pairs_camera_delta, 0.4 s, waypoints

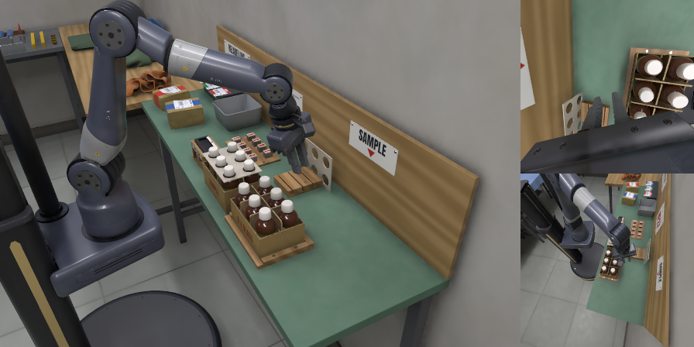R 97 -20 1029, 28 76 58, -64 60 -48, 20. Camera 726, -5 -84 -55

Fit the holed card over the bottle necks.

position x=+65 y=-41 z=+67 rotation rx=+17.3 ry=+5.4 rz=+18.1
